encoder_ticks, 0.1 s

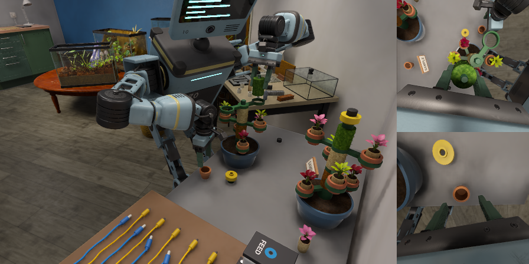R joints 128 44 -109 132 83 -76 -122, 380 -169 797, 1 0 -100, 49 -87 1, 69. L joints 150 34 -86 113 -62 84 7, 414 67 1063, 6 -24 -97, -97 -25 0, 43. Torso joints 331. Base. Camera 1002 -637 1373, -71 50 -50, 59 81 -2
3509,2551,807,3544,2993,1181,660,69,3757,2434,1074,3333,1340,3006,2122,43,331,0,0,2048

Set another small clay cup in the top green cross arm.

3493,2549,801,3540,2976,1193,661,69,3760,2421,1077,3342,1340,2998,2144,28,331,0,0,2048
